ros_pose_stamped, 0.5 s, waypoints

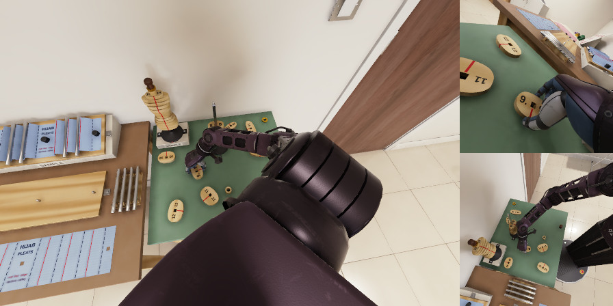R 407 -201 14, -8 5 -100, 52 85 0, 28, tips 12 11 105, 13 67 106, 5 37 62, -8 34 55, -18 33 50. Base. Head -49 61. Camera 93 -53 730, 32 -37 -87, -76 -65 0
pose: {position: {x: 0.4070, y: -0.2010, z: 0.0137}, orientation: {x: -0.273, y: -0.961, z: -0.011, w: 0.045}}
gripper: {position: 0.0281}
thumb: {thumb_x: 0.0124, thumb_y: 0.0113, thumb_z: 0.1047}
index: {index_x: 0.0127, index_y: 0.0672, index_z: 0.1058}
middle: {middle_x: 0.0053, middle_y: 0.0368, middle_z: 0.0621}
ring: {ring_x: -0.0080, ring_y: 0.0342, ring_z: 0.0548}
little: {little_x: -0.0179, little_y: 0.0327, little_z: 0.0497}
base: {forward: 0.0000, left: 0.0000, turn_left: 0.000}
head: {pan: -0.858, tilt: 1.058}

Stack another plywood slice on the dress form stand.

pose: {position: {x: 0.4067, y: -0.2013, z: 0.0241}, orientation: {x: -0.285, y: -0.957, z: -0.010, w: 0.042}}
gripper: {position: 0.0114}
thumb: {thumb_x: 0.0137, thumb_y: 0.0289, thumb_z: 0.1015}
index: {index_x: 0.0139, index_y: 0.0504, index_z: 0.1025}
middle: {middle_x: 0.0053, middle_y: 0.0369, middle_z: 0.0568}
ring: {ring_x: -0.0080, ring_y: 0.0342, ring_z: 0.0515}
little: {little_x: -0.0169, little_y: 0.0337, little_z: 0.0462}
base: {forward: -0.0002, left: -0.0001, turn_left: 0.000}
head: {pan: -0.840, tilt: 1.057}
